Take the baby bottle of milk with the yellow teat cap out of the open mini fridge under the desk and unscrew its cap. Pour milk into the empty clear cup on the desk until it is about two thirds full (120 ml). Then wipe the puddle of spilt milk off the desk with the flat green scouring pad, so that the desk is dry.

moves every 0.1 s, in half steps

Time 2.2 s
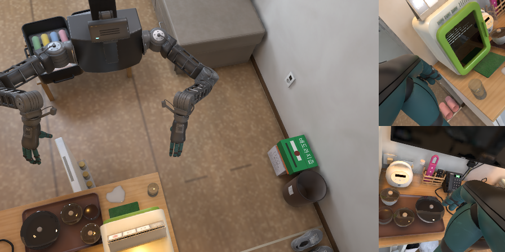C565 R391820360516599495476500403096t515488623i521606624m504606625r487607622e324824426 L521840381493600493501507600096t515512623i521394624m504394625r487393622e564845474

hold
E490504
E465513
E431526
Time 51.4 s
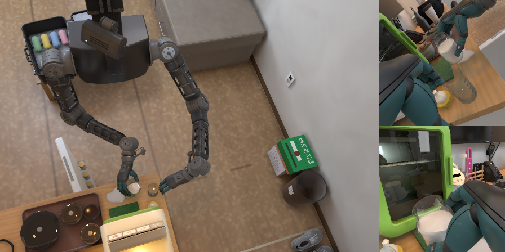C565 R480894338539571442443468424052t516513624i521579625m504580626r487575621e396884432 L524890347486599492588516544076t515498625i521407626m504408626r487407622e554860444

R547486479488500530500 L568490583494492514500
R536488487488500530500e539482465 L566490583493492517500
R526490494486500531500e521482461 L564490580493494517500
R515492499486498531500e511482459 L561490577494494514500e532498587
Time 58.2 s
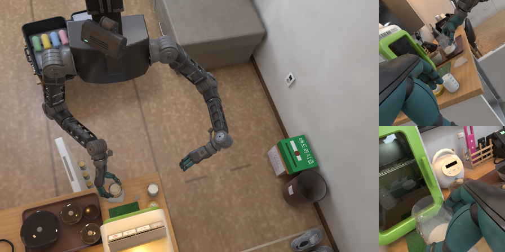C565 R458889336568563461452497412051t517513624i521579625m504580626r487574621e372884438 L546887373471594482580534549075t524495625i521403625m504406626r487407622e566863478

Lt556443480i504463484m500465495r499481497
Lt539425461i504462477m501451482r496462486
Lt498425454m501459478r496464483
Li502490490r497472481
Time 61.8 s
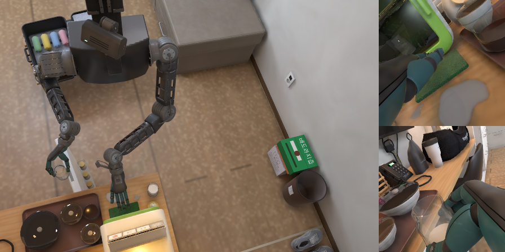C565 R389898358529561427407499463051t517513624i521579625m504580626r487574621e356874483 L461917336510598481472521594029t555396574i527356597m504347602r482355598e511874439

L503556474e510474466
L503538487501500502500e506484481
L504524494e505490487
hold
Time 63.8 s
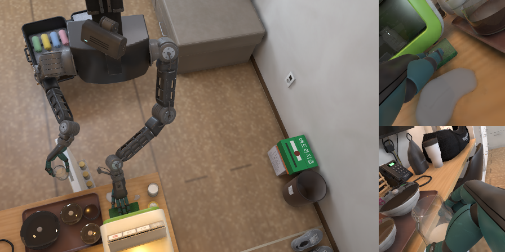C565 R389898358529561427407499463051t517513624i521579625m504580626r487574621e356874483 L461928333509597480472522594032t555396574i527355595m504344598r482354597e511870434

L502518504i500500499
L500508504m501502503
L495506507i500502502r500502502
L487508511i500502502m501504505r500502503
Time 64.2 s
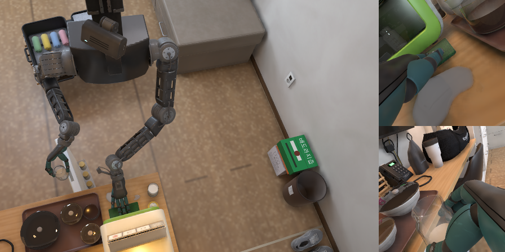C565 R389898357529561427407499463051t517513624i521579625m504580626r487574621e356874483 L460928333509597479472523593032t555396574i526355595m504343598r482354596e511870434

L480508514i501503503m501505506
L479510517i501502501m501506507
L482510522i501503502m501506507r501500500
L487510524i501501500r501501500
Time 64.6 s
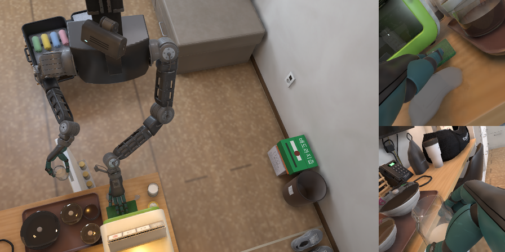C565 R389898357529561427407499463051t517513624i521579625m504580626r487574621e356874483 L457928336509597478472523593031t555396574i526356596m504345599r482354597e509871435

L491510527i501503501m502506507
L491512527i502501499m502507508r501502502
L493512526i502500498
L494510528i501500498m501508509r501503503
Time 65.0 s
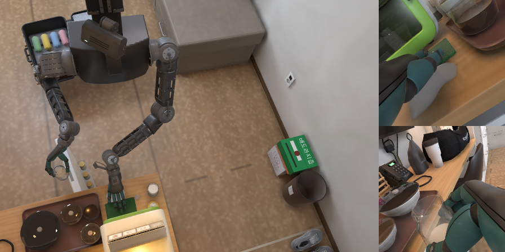C565 R389898357529561427407499463051t517513624i521579625m504580626r487574621e356874483 L455928340509597478472523593031t555396574i528355594m505344599r483355597e510872437

L494510528i500502501r500502503
L493510526i499501502m500509510
L495512525i499498500
L495512527i499501502m500510511r500502502
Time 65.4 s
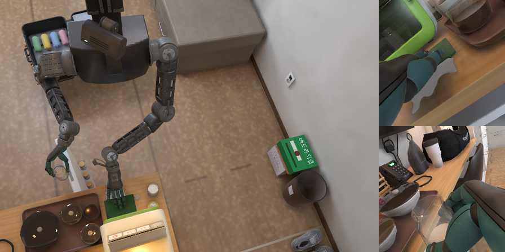C565 R389898357529561427407499463051t517513624i521579625m504580626r487574621e356874483 L454928344509597478472524593032t555396574i527355594m505344599r483354597e511874439

L494510528i499501502r500503503
L494510528m500511511
L494512528i500500501m500511511
L494514528507500501500i500502502m500511511r500502502
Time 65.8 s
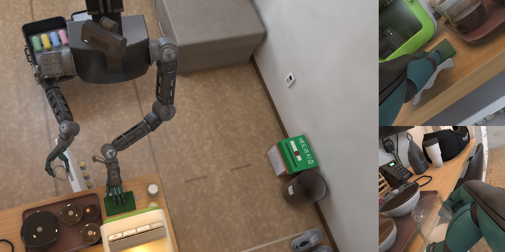C565 R389898357529561427407499463051t517513624i521579625m504580626r487574621e356874483 L453928348509597478473524593031t555396574i527355595m504345600r483355598e511875442

L494512528i500502503m500511512
L495512529m501512512
L495512529i500502503r500502502
L495512529m501512512
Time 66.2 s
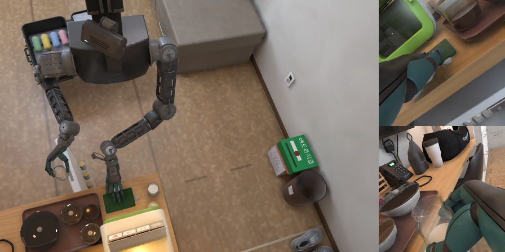C565 R389898357529561427407499463051t517513624i521579625m504580626r487574621e356874483 L451928352510597478473524593030t555396574i527356596m504346601r483356598e512877444

L494514528i500503503m501512512
L494512528
L494512528i500502502m501513513
L494512528r499501501
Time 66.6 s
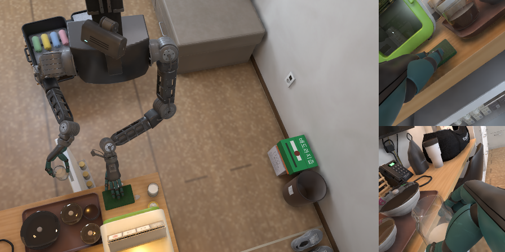C565 R389898357529561427407499463051t517513624i521579625m504580626r487574621e356874483 L450928355510597478473524593030t555396574i527357597m504346601r483356598e512878446

L495512527
L495512527
L495512525
L495512525
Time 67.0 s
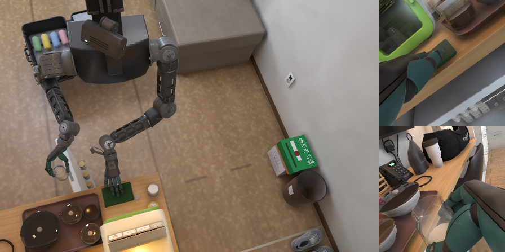C565 R389898357529561427407499463051t517513624i521579625m504580626r487574621e356874483 L449928359510597478473524593030t555396574i527357597m504346602r482356598e512879448

L496512524
L496512524
L496512524r500500501
L495512525m501513513
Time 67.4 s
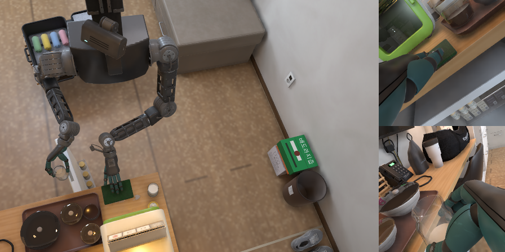C565 R389898357529561427407499463051t517513624i521579625m504580626r487574621e356874483 L448928362510597478473524593030t555396574i527357597m504346601r482356599e513880450

L495512525r500499500
L500512522r500501501
L508510521r500500499
L519512520i499501501m500513512r501503503
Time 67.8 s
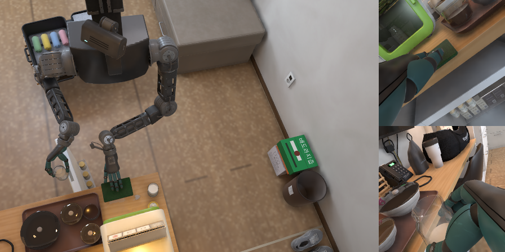C565 R389898357529561427407499463051t517513624i521579625m504580626r487574621e356874483 L448927365509597478473524593029t555396574i527357598m506347603r483357600e514880452

L529512517r500498497
L534512514
L538514513i500499499m497511510r498497495
L538512510r497497495
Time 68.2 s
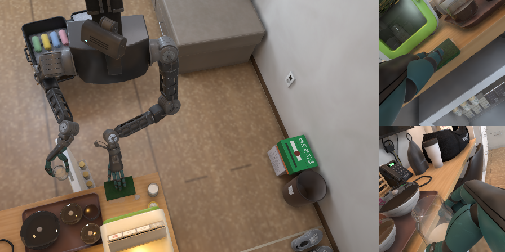C565 R388898358529561427407499463051t517513624i521579625m504580626r487574621e356874483 L454927367509597478474524593029t555396574i526357597m510348603r484357600e519881454

L533512504r497497495
L526512498m495510510r498497495
L520512490m494510510r500500499
L515510486m493510510r501500500
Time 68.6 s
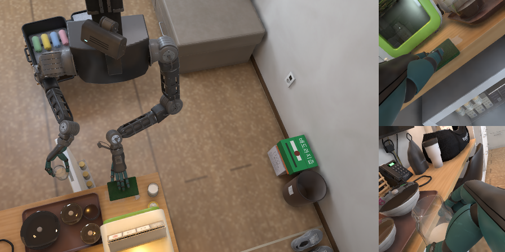C565 R389898358529561427407499463051t517513624i521579625m504580626r487574621e356874483 L457927365510597477474524593029t555396574i526357597m508348603r481358601e521881455

L514510484m493510509r501501501
L514510484m492509508r501497497
L513510482m493508508
L513510480m494507507r502497495
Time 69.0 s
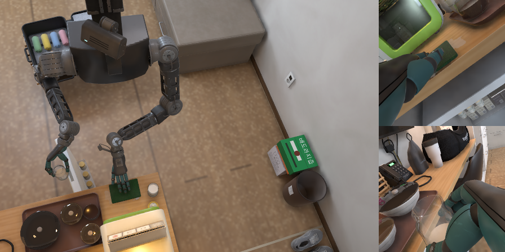C565 R389898358529561427407499463051t517513624i521579625m504580626r487574621e356874483 L458927362510597478473524593028t555396574i526357597m502349604r482356599e521880453

L513510478r500497496
L515508472m498507507
L516508465r499498497
L515508459
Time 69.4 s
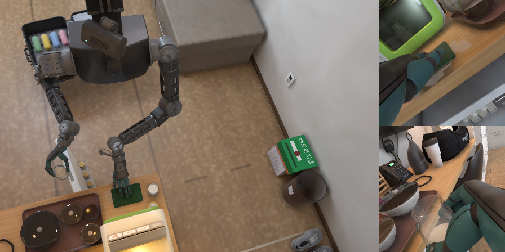C565 R389898358529561427407499463051t517513624i521579625m504580626r487574621e356874483 L460927356510597478473524593029t555396574i526357597m499348603r483357600e520879450

L514508457m500506506
L514508457m501506506r500497496
L513508458r500499498
L510508457m503505506r500498497
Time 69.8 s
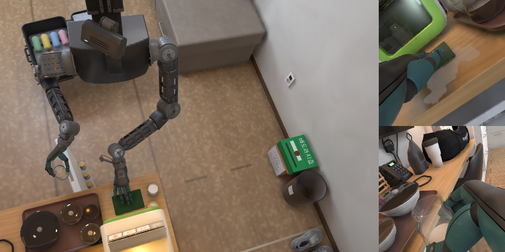C565 R389898358529561427407499463051t517513624i521579625m504580626r487574621e356874483 L462927347510597478473524593029t555396574i526357597m498348603r482357601e518877445

L506508457m504505506
L501508457m505505505r500497496
L497506459r500497495
L496506464m506505505r500497495
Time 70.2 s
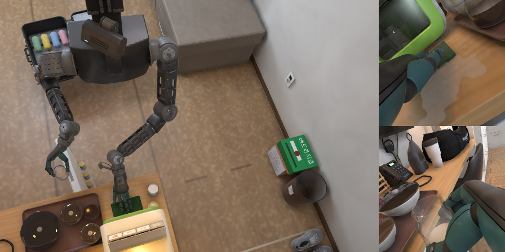C565 R389898358529561427407499463051t517513624i521579625m504580626r487574621e356874483 L462927338510597479472523593029t555396574i526357597m499348603r483357600e513874440

L497508475m507505506r499497495
L499508485m507505506r499499498
Lm508505506r499499498
Lm508505506r499498497
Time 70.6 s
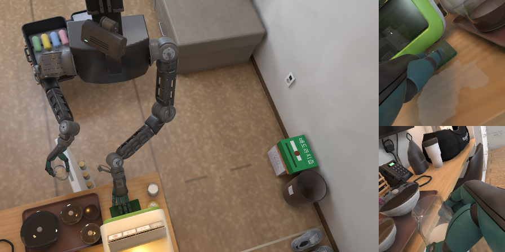C565 R389898358529561427407499463051t517513624i521579625m504580626r487574621e356874483 L461928336510597479472523593029t555396574i526356597m503347602r483357600e511873437

hold
Lm507505505r499498496
L500502500m506504504r499498495
L500494500
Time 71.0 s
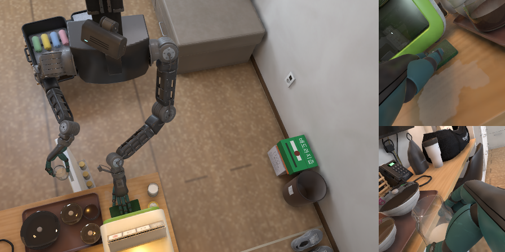C565 R389898358529561427407499463051t517513624i521579625m504580626r487574621e356874483 L462927336510597479472523593029t555396574i526356597m507347602r482355598e511873438

L497480499m505505505r499498496
L499458498m502505505r500500501
L498438510m499502502r500502504
L499426534m496497497r500501502
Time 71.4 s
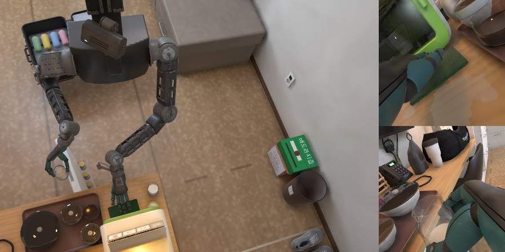C565 R389898358529561427407499463051t517513624i521579625m504580626r487574621e356874483 L461917337509598481472521594027t555396574i526357597m509351607r482355598e513872437

L497422557m495496495e535510521
L497420571m496496496
R503500501 L503426574500502500500m498498498
R504500500 L517438574499504498500
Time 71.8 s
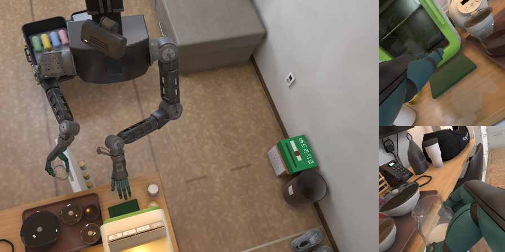C565 R389898358529561427407499463051t517513624i521579625m504580626r487574621e356874483 L462901352508598480473522594030t555396574i526357597m504346602r482355597e520875443

R515498499500498500500 L536458573497506499500
R535496498500494500500 L557478574496510500500
R557494498500492500500 L574496573494512501500e599498574
R581492498500490500500 L585506572493514499500e610486582
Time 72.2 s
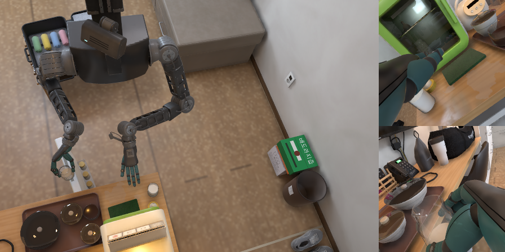C565 R398897357532562428409499459051t517513624i521579625m504580626r487574621e358876481 L475897367507597475480526594029t555396574i526357597m504347602r482355597e536877455

R596490495500486500500 L589510572493514499500e612472592
R603490496500486500500 L589510572492514502500e611458597
R605490495500484500500 L589510572492514502500
R607490496500484500500e527524446 L589512572494514501500
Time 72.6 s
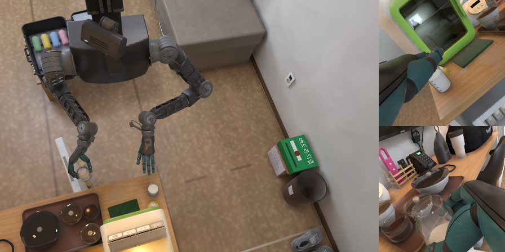C565 R420895356540562432414499449051t517513624i521579625m504580626r487574621e367881474 L494899381504595468490532594029t555396574i526357597m504347602r482355597e560868475

R606488497500484500500e524522441 L588510570492514502500
R603488496500484500500e530518438 L587510568492514502500
R606490497500484500500e531516431 L588510570492514502500
R607490496500484500500e525512416 L587510566494514501500
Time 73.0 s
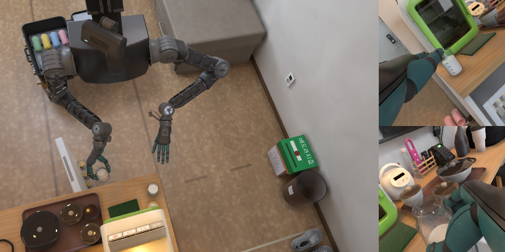C565 R443893355547562437420499440051t517513624i521579625m504580626r487574621e372885461 L513902395499593462500538593029t555396574i526357597m504347602r482355597e579846494

R606488492500484500500e528508412 L572510556494512501500
R604488493500486500500e538504419 L551506540496510500500
R601494492500486500500e553502440 L529506523
R598506490502486499500e561502461 L513502509500502500500
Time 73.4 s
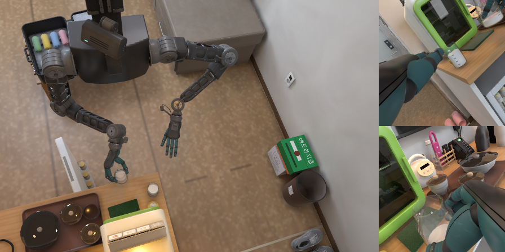C565 R465891354553562441427498432051t517513624i521579625m504580626r487574621e381886445 L523903403497592460506540591029t555396574i526357597m504347602r482355597e586827500

R588524483502490499500e562500472
R575546476e556498474
R556558477
R531556487
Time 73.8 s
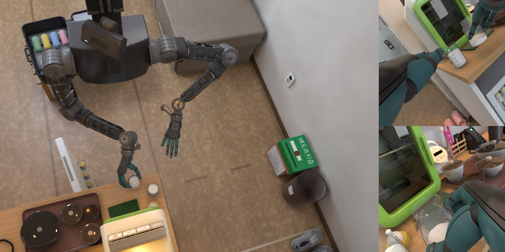C565 R480901349554562443429499430051t517513624i521579625m504580626r487574621e393886439 L523903403497592460506540591029t555396574i526357597m504347602r482355597e586827500

R509546496500498500500
R500532500
R497518499
R500506500 L500500500
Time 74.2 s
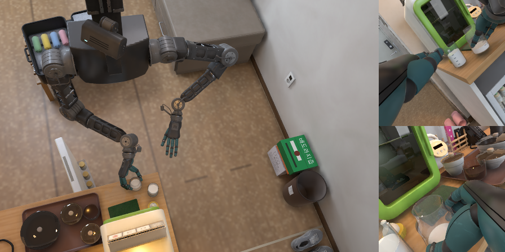C565 R480907349555562444429499429051t517513624i521579625m504580626r487574621e393886439 L523903403497592460506540591029t555396574i526357597m504347602r482355597e586827500

hold
hold
hold
R500504500
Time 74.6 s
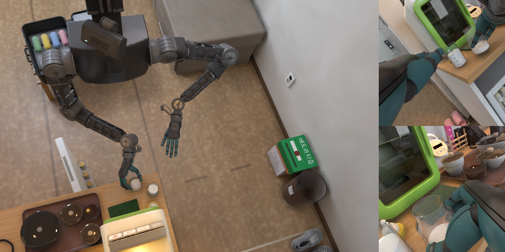C565 R480907349555562444429499429051t517513624i521579625m504580626r487574621e393886439 L522903403497592460506540591029t555396574i526357597m504347602r482355597e586827500

R500508500
R500510500
R500510500
R500510500
